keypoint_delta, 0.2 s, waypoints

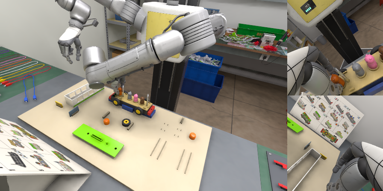R -324 320 707, 0 100 0, -47 0 -88, 14, tips 15 30 134, 16 72 135, 7 47 80, -11 43 71. L -92 423 604, 3 100 5, -43 6 -90, 5, tips 16 -36 134, 17 -67 135, 7 -48 67, -11 -47 60. Base. Camera 505, 4 59 80, 100 -6 0

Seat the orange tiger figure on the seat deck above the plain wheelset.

R500500500502500504498500496t500501500i500500500m500500500r500500500 L500505500501499504497500494t501490497i501510497m500500500r500500500 B500500500
